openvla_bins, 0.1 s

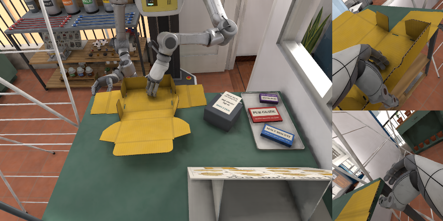R -349 -85 1060, -7 88 -48, -100 -3 9, 41, tips 14 22 134, 25 80 135, 6 79 135, -11 80 131. L -59 -123 1007, -4 52 85, 41 -77 49, 82, tips 10 0 134, 25 -102 136, 8 -95 135, -12 -101 131. Base. Camera 690, -7 -66 -75

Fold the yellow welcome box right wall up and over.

128 129 127 128 128 128 99 128 128 128 128 128 128 128 128 128 128 128 128 128 128 128 129 129 129 216 128 128 128 128 128 128 128 126 128 128 128 128 128 128 128
